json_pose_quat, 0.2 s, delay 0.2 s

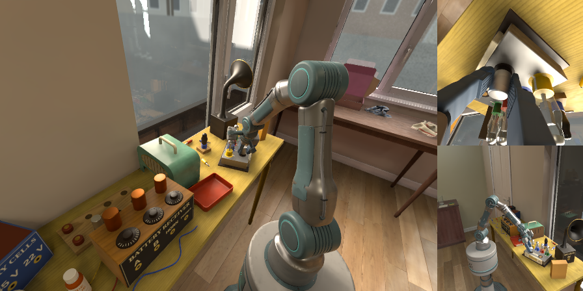R 305 -478 1036, 16 -38 -91, 92 39 -1, 29. Base. Camera 227 395 1645, 19 -81 -56, -95 -29 9
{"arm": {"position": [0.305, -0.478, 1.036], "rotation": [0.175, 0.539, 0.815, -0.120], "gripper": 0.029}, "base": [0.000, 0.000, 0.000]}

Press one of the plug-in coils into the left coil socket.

{"arm": {"position": [0.305, -0.477, 1.024], "rotation": [0.177, 0.539, 0.814, -0.122], "gripper": 0.000}}
